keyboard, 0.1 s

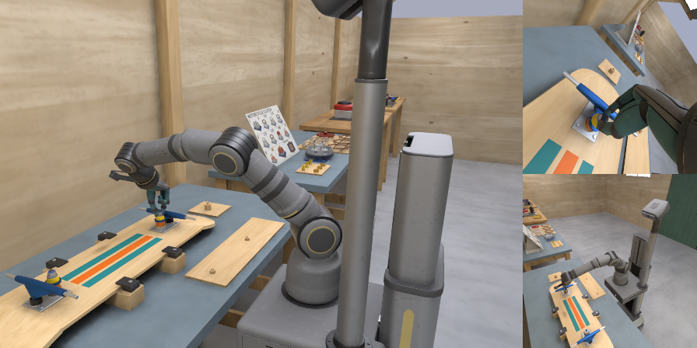R -292 448 1101, 0 100 1, 47 0 88, 6, tips 13 26 104, 13 52 106, 5 37 54. Base. Camera 559, 0 29 96, 100 -1 0

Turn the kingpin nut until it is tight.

> q11 z5 thumb 0 -2 0 index 0 4 -1
